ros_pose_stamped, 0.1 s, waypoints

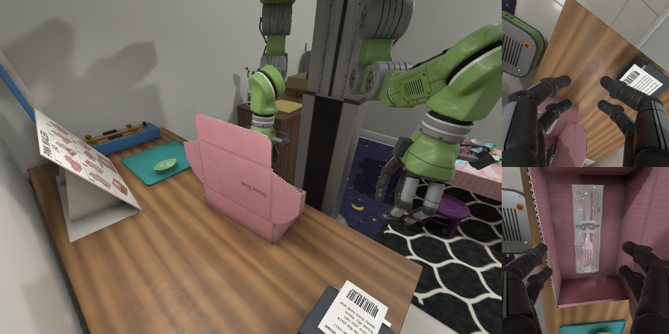R 514 94 904, 12 2 -99, 99 11 12, 97, tips 18 -57 148, 18 56 147, -18 56 147, -18 -56 147. L 505 442 989, 7 -10 -99, 85 52 1, 37, tips 18 26 146, 18 -27 146, -18 -27 147, -18 26 146. Base. Camera 929 478 1287, -60 -60 -54, -70 71 -1
right_pose: {position: {x: 0.5144, y: 0.0937, z: 0.9040}, orientation: {x: 0.667, y: 0.742, z: 0.045, w: 0.039}}
right_gripper: {position: 0.0970}
right_thumb: {thumb_x: 0.0180, thumb_y: -0.0570, thumb_z: 0.1479}
right_index: {index_x: 0.0184, index_y: 0.0560, index_z: 0.1473}
right_middle: {middle_x: -0.0184, middle_y: 0.0561, middle_z: 0.1472}
right_ring: {ring_x: -0.0184, ring_y: -0.0563, ring_z: 0.1473}
left_pose: {position: {x: 0.5048, y: 0.4415, z: 0.9887}, orientation: {x: 0.488, y: 0.871, z: -0.026, w: 0.053}}
left_gripper: {position: 0.0368}
left_thumb: {thumb_x: 0.0183, thumb_y: 0.0262, thumb_z: 0.1464}
left_index: {index_x: 0.0184, index_y: -0.0265, index_z: 0.1462}
left_middle: {middle_x: -0.0184, middle_y: -0.0268, middle_z: 0.1469}
left_ring: {ring_x: -0.0184, ring_y: 0.0259, ring_z: 0.1461}
base: {forward: 0.0000, left: 0.0000, turn_left: 0.000}

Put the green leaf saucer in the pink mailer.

right_pose: {position: {x: 0.5144, y: 0.0937, z: 0.9041}, orientation: {x: 0.667, y: 0.742, z: 0.045, w: 0.039}}
right_gripper: {position: 0.1261}
right_thumb: {thumb_x: 0.0180, thumb_y: -0.0725, thumb_z: 0.1467}
right_index: {index_x: 0.0184, index_y: 0.0742, index_z: 0.1465}
right_middle: {middle_x: -0.0184, middle_y: 0.0741, middle_z: 0.1464}
right_ring: {ring_x: -0.0184, ring_y: -0.0742, ring_z: 0.1465}
left_pose: {position: {x: 0.5043, y: 0.4410, z: 0.9888}, orientation: {x: 0.482, y: 0.874, z: -0.024, w: 0.051}}
left_gripper: {position: 0.0372}
left_thumb: {thumb_x: 0.0183, thumb_y: 0.0265, thumb_z: 0.1465}
left_index: {index_x: 0.0184, index_y: -0.0268, index_z: 0.1462}
left_middle: {middle_x: -0.0184, middle_y: -0.0268, middle_z: 0.1460}
left_ring: {ring_x: -0.0184, ring_y: 0.0262, ring_z: 0.1462}
base: {forward: 0.0000, left: 0.0002, turn_left: 0.000}
